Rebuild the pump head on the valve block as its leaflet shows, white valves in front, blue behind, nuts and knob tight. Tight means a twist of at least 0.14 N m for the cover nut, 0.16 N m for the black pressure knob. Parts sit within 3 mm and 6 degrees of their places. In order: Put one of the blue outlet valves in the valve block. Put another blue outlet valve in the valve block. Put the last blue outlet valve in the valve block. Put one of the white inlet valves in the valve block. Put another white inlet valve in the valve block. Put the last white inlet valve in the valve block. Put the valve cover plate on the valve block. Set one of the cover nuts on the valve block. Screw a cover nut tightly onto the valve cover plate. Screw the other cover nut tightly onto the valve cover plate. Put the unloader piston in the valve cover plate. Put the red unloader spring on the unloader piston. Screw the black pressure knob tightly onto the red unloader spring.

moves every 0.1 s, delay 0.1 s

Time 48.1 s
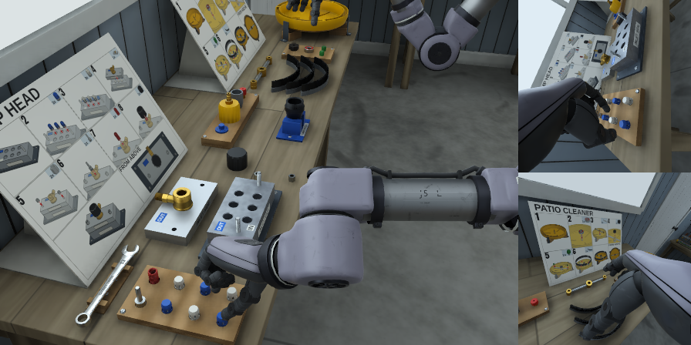C536 R528598563469594490460497591096t515488623i526605624m505606625r484606622l460602603e611613542 L486636366453587488549514414018t515477625i522431625m505456574r489460566l473462559e597580363

L500522497t500494500i500504500
L500522499t500494500i500504500
L500514500t500495500i500504500
L500506500t500496500i500504500
Lt500496500i500504500
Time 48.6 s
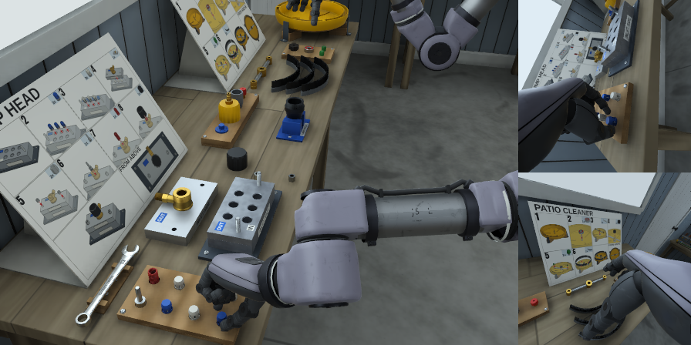C536 R528598563469594490460497591096t515488623i526605624m505606625r484606622l460602603e611613542 L487644366453588488549514414008t515470625i522436625m505456574r489460566l473462559e595585367

Lt500495500i500504500
Lt500495500i500504500
Lt500500499i500505500
L499499500t501495498i500504498m500500499
L499491500t501488496i499510496m500500497r500500498l500500498
